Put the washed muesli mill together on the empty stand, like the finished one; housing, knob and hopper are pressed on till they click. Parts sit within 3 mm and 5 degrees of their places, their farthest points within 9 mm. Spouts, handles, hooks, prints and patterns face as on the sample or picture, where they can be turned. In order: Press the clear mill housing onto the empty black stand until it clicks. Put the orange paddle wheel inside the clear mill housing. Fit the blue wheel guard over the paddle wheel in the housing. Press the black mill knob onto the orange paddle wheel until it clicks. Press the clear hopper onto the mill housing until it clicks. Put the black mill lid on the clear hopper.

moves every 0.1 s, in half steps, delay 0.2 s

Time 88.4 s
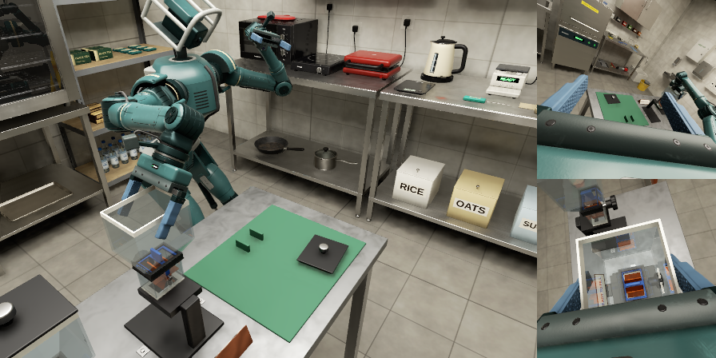C531 R434612387461576448420500560110e402584467 L503567593539508408413470461110e511626671

hold
R507488509
R514474519
R523456529
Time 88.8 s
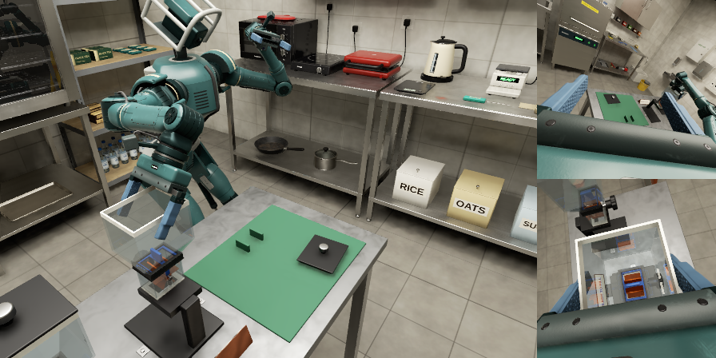C531 R435610388461576448420500560110e402583467 L503567593539508408413470461110e511626671

R528448538500498500500
R539452547500496500500
R553462555500494500460
R571494564500488500460
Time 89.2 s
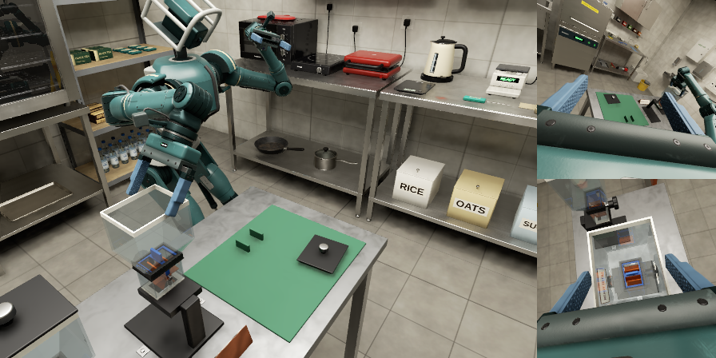C531 R441601396462576448419500559110e404579468 L503567593539508408413470461110e511626671

R585526572500482500460e509494504
R588546574500478500460e514500502
R589552572500476500464
R591556568500472500500
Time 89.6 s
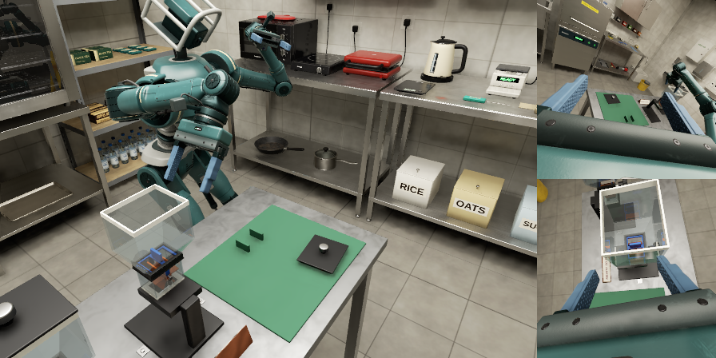C531 R458604411469576443412500548079e407578469 L503567593539508408413470461110e511626671

R592560566498470499500
R588564565498470499500
R588564565500468500500
R588566565500466500500
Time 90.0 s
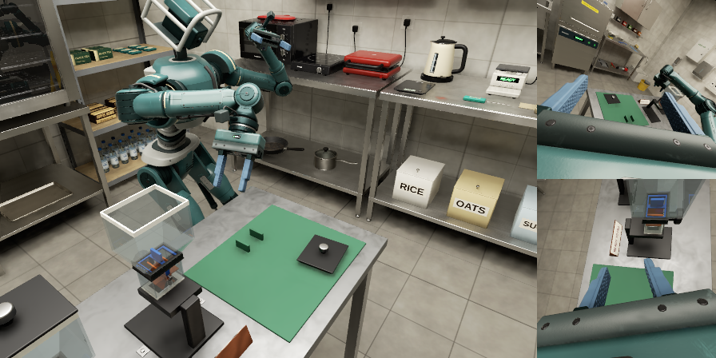C531 R478617426482575436404501528052e413580469 L503567593539508408413470461110e511626671

R589568563500466500500e547506511
R589570561500468500500
R588572560498468499500
R586576560498468499500
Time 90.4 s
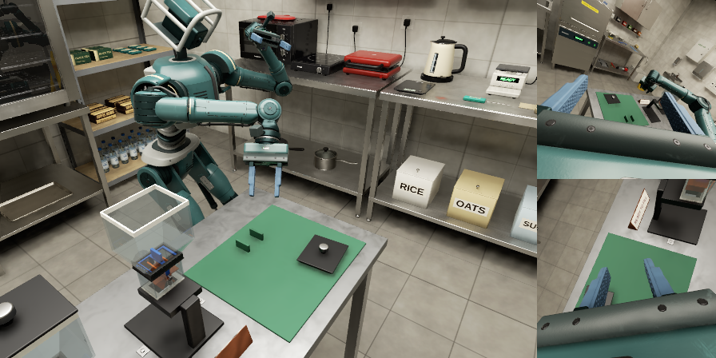C531 R498632440498575433400500503052e425582472 L503567593539508408413470461110e511626671

R585578557500470500500
R584580554500472500500
R580584548498474499500
R571586538498478499500e556536532
